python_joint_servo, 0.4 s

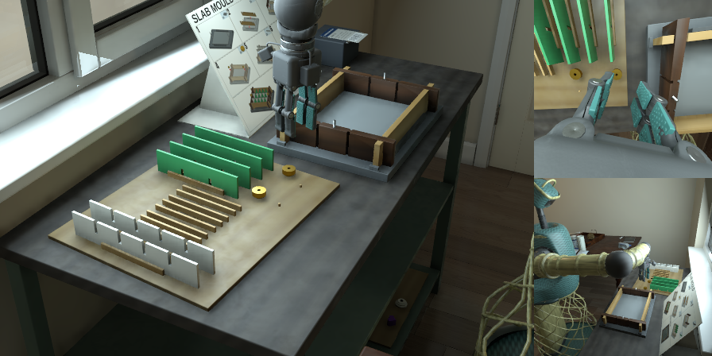R joints 101 25 74 105 98 77 -63, 683 40 125, 0 0 -100, -63 -78 0, 41. Torso joints 588. Camera 451 1269 754, 20 -83 -52, -97 -23 0
arm.servo_j([1.769, 0.437, 1.291, 1.832, 1.703, 1.337, -1.105])
arm.gripper.move(0.041)
torso.move(0.588)

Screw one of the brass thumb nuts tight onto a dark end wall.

arm.servo_j([1.740, 0.409, 1.284, 1.795, 1.682, 1.315, -1.206])
